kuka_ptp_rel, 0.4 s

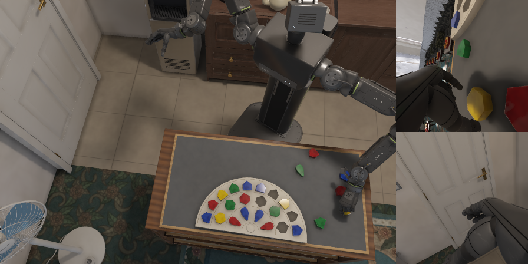R joints 30 139 -21 139 -117 63 -9, 395 -458 468, 84 -10 -53, -15 -99 -6, 81, tips 13 -10 103, 18 89 104, 3 90 105, -11 90 102, -24 88 86. L joints 46 97 -94 105 -2 -26 68, 364 568 52, 6 47 -88, -99 12 0, 40, tips 13 -3 104, 12 -75 105, 6 -37 62, -8 -34 55, -18 -33 50. Torso joints 767. Base. Camera 962 266 1570, -30 -28 -91, -60 80 -5

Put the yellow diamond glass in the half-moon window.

L: PTP_REL {A1 -0.24, A2 -2.51, A3 -2.02, A4 -2.79, A5 -5.22, A6 0.43, A7 5.06}
L: GRIP(29.2)
L: SET_thumb({thumb_x 0.0, thumb_y -4.5, thumb_z 0.0})
L: SET_index({index_x 0.0, index_y 6.9, index_z 0.0})
